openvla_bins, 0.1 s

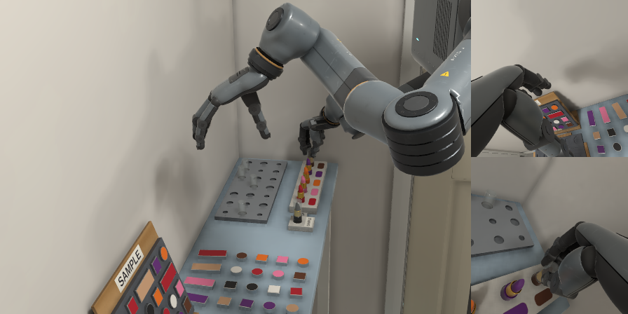R 214 -14 1840, -1 87 50, -46 -44 77, 9, tips 14 37 122, 25 61 125, 6 64 125, -14 43 57. L -5 -42 1181, 4 91 42, 100 -6 4, 96, tips 17 13 122, 29 -106 123, 6 -107 125, -18 -107 121. Base. Camera 821, -4 -91 -42

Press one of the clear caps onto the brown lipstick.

128 129 128 128 128 128 0 128 128 128 128 128 128 128 128 128 128 128 128 130 130 126 129 128 128 255 128 128 128 128 128 128 128 128 128 128 128 128 128 128 128
